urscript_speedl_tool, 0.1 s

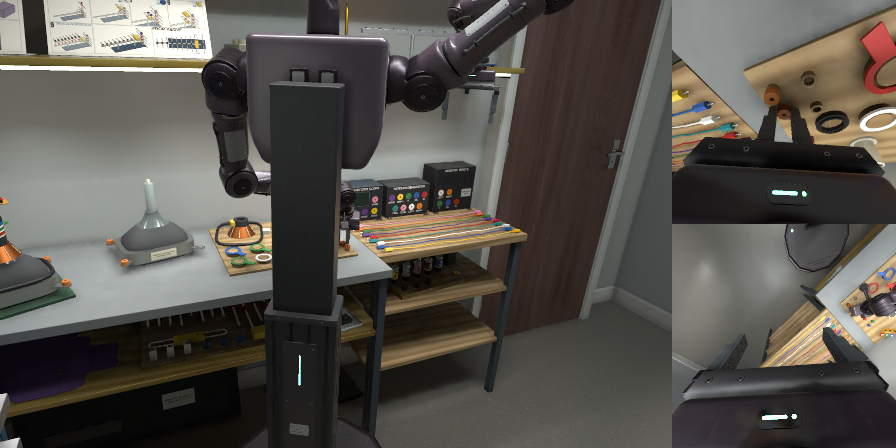R 359 156 1245, 0 100 0, -95 0 32, 110. L 45 627 1471, 2 94 34, -100 0 5, 19. Base. Camera 661, 1 36 93, 100 -3 0

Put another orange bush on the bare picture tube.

speedl(in_tool([0.000, 0.000, 0.000, 0.00, 0.00, 0.00]), a=5) # right
rq_move(0) # right
speedl(in_tool([0.000, 0.000, 0.000, 0.00, 0.00, 0.00]), a=5) # left
rq_move(254) # left
set_base([0.000, 0.000, 0.00])
